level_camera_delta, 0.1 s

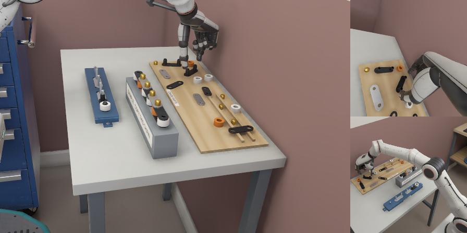R 100 482 1215, 6 100 -5, 56 1 83, 46, tips 21 20 177, 22 113 178, 9 62 105, -14 57 94, -30 55 85. Base. Camera 1392, 4 51 86, 100 -8 0

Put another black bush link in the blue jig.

R499512500500501499499t500500500i500500500m500499500r500500499l500501499 B500500500
